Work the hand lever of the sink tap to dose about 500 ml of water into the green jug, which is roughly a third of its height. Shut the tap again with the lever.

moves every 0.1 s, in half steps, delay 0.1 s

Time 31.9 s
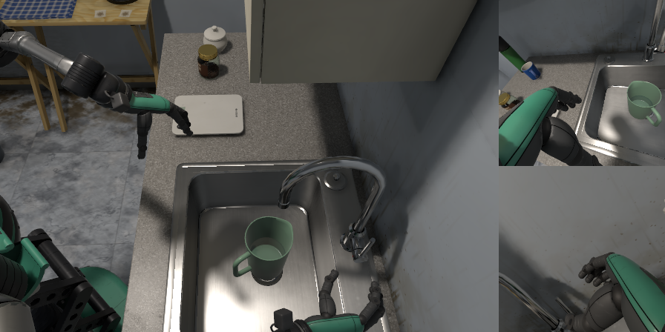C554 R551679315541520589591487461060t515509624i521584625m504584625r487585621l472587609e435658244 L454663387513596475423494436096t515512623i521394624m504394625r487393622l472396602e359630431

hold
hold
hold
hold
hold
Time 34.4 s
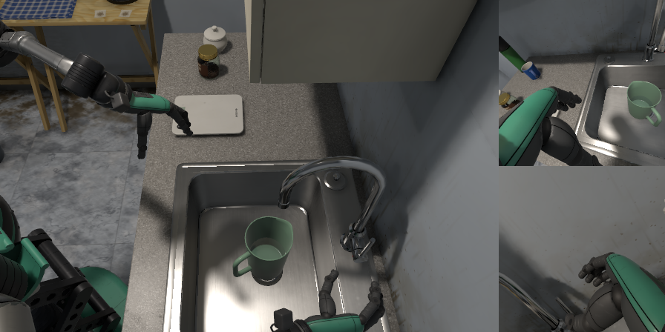C554 R551679315541520589591487461060t515509624i521584625m504584625r487585621l472587609e435658244 L454663387513596475423494436096t515512623i521394624m504394625r487393622l472396602e359630431

hold
hold
hold
hold
hold
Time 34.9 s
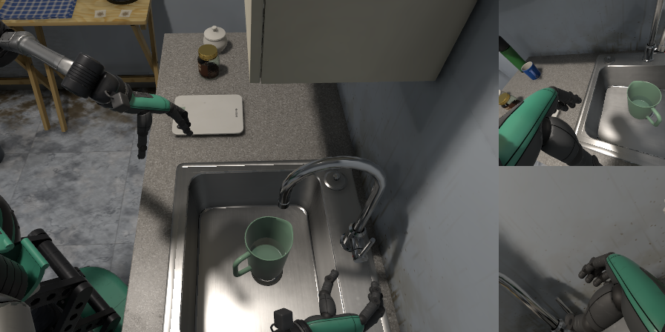C554 R551679315541520589591487461060t515509624i521584625m504584625r487585621l472587609e435658244 L454663387513596475423494436096t515512623i521394624m504394625r487393622l472396602e359630431

hold
hold
hold
hold
hold
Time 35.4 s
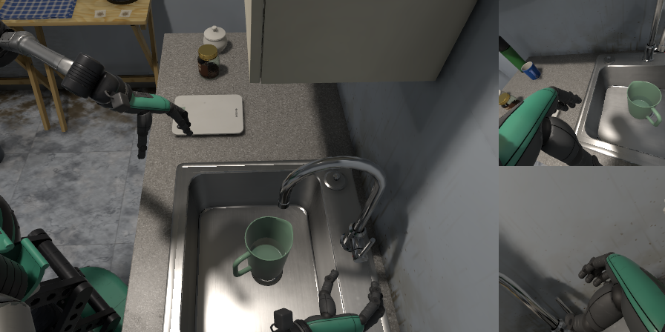C554 R551679315541520589591487461060t515509624i521584625m504584625r487585621l472587609e435658244 L454663387513596475423494436096t515512623i521394624m504394625r487393622l472396602e359630431

hold
hold
hold
hold
hold
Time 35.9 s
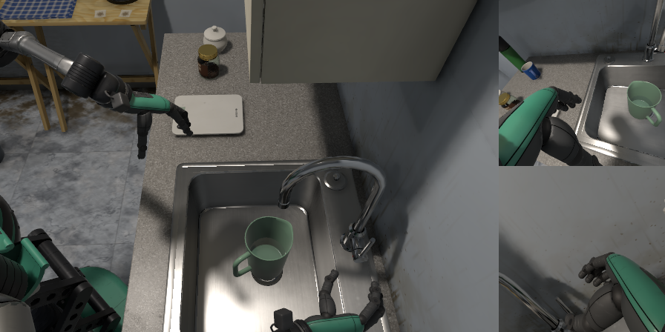C554 R551679315541520589591487461060t515509624i521584625m504584625r487585621l472587609e435658244 L454663387513596475423494436096t515512623i521394624m504394625r487393622l472396602e359630431

hold
hold
hold
hold
hold
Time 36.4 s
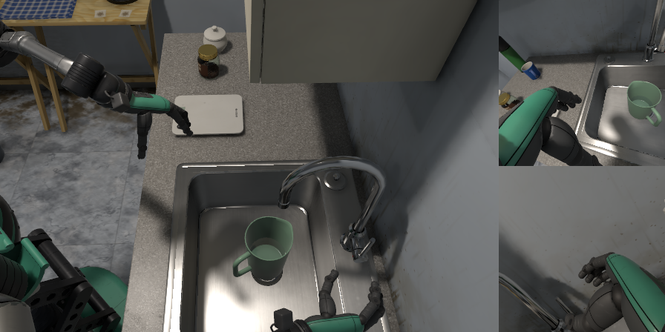C554 R551679315541520589591487461060t515509624i521584625m504584625r487585621l472587609e435658244 L454663387513596475423494436096t515512623i521394624m504394625r487393622l472396602e359630431

hold
hold
hold
hold
hold
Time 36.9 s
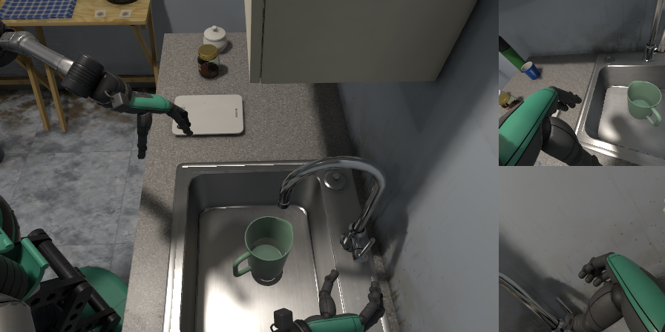C554 R551679315541520589591487461060t515509624i521584625m504584625r487585621l472587609e435658244 L454663387513596475423494436096t515512623i521394624m504394625r487393622l472396602e359630431

hold
hold
hold
hold
hold
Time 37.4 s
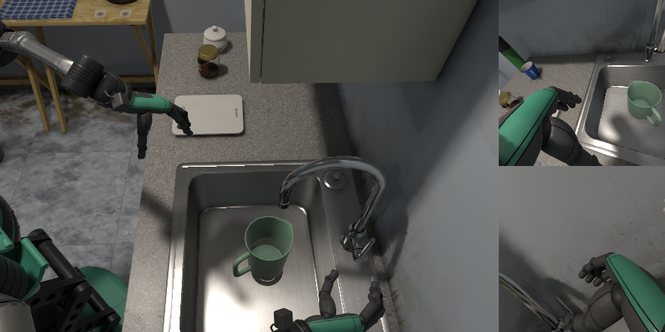C554 R551679315541520589591487461060t515509624i521584625m504584625r487585621l472587609e435658244 L454663387513596475423494436096t515512623i521394624m504394625r487393622l472396602e359630431

hold
hold
hold
hold
hold
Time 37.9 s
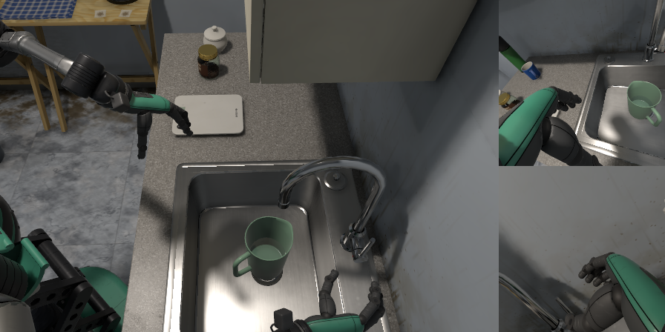C554 R551679315541520589591487461060t515509624i521584625m504584625r487585621l472587609e435658244 L454663387513596475423494436096t515512623i521394624m504394625r487393622l472396602e359630431

hold
hold
hold
hold
hold
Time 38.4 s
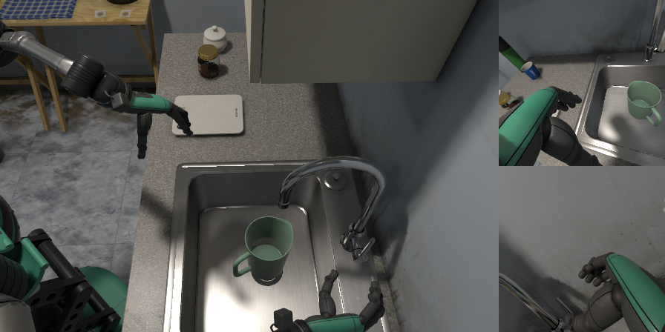C554 R551679315541520589591487461060t515509624i521584625m504584625r487585621l472587609e435658244 L454663387513596475423494436096t515512623i521394624m504394625r487393622l472396602e359630431

hold
hold
hold
hold
hold
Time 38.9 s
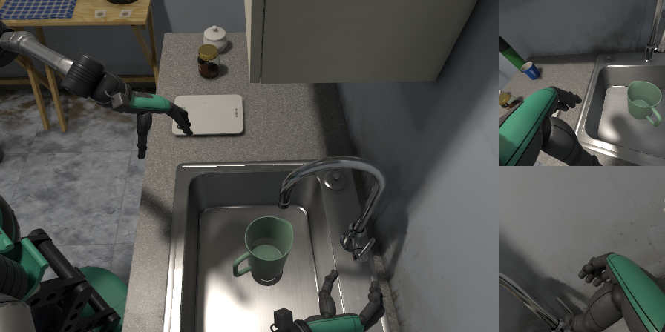C554 R551679315541520589591487461060t515509624i521584625m504584625r487585621l472587609e435658244 L454663387513596475423494436096t515512623i521394624m504394625r487393622l472396602e359630431

hold
hold
hold
hold
hold
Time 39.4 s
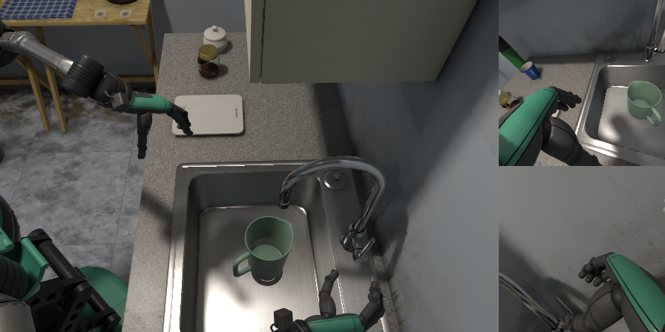C554 R551679315541520589591487461060t515509624i521584625m504584625r487585621l472587609e435658244 L454663387513596475423494436096t515512623i521394624m504394625r487393622l472396602e359630431

hold
hold
hold
hold
hold
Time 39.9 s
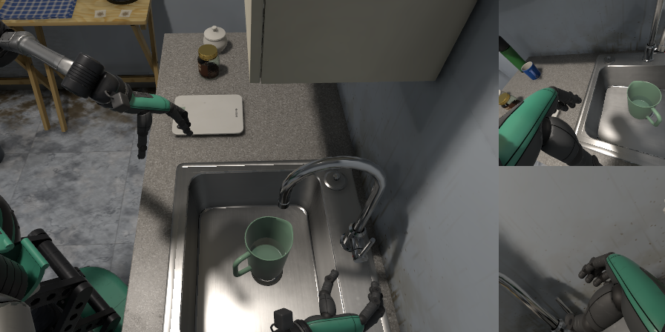C554 R551679315541520589591487461060t515509624i521584625m504584625r487585621l472587609e435658244 L454663387513596475423494436096t515512623i521394624m504394625r487393622l472396602e359630431

hold
hold
hold
hold
hold
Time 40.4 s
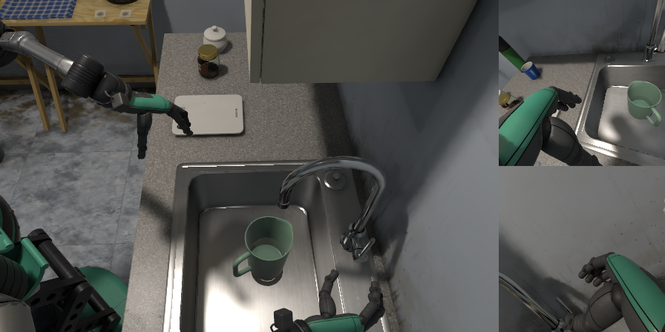C554 R551679315541520589591487461060t515509624i521584625m504584625r487585621l472587609e435658244 L454663387513596475423494436096t515512623i521394624m504394625r487393622l472396602e359630431

done
